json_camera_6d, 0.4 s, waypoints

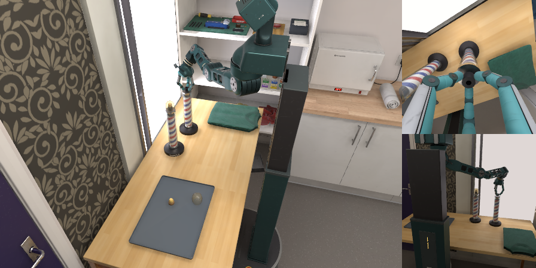R -90 -293 1812, 1 77 64, 95 -20 23, 26, tips 0 -22 152, 18 10 152, -18 10 153. Base. Camera 1271, -1 -77 -64
{"arm": {"position": [-0.090, -0.293, 1.812], "rotation": [-0.306, -0.607, 0.734, 0.952, -0.202, 0.230], "gripper": 0.026, "thumb": [0.000, -0.022, 0.152], "index": [0.018, 0.010, 0.152], "middle": [-0.018, 0.010, 0.153]}, "base": [0.000, 0.000, 0.000]}

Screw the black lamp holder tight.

{"arm": {"position": [-0.090, -0.292, 1.813], "rotation": [-0.167, -0.629, 0.759, 0.986, -0.113, 0.124], "gripper": 0.007, "thumb": [0.000, -0.015, 0.150], "index": [0.009, 0.005, 0.148], "middle": [-0.008, 0.005, 0.148]}, "base": [0.000, 0.000, 0.000]}
